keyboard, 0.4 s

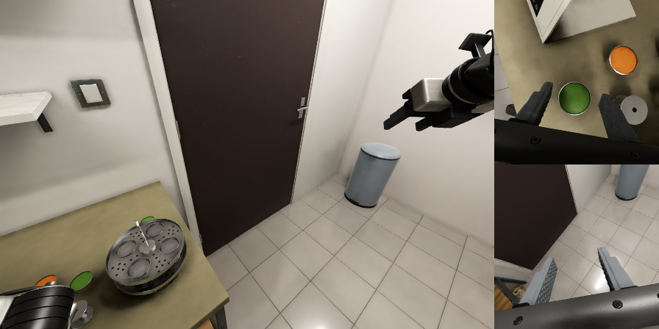R 352 138 393, 8 70 70, 99 0 -12, 57. L -381 484 88, -49 87 -6, -13 -1 99, 64. Base. Camera 544, 0 53 85, 100 0 0

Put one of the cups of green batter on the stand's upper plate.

L> f25
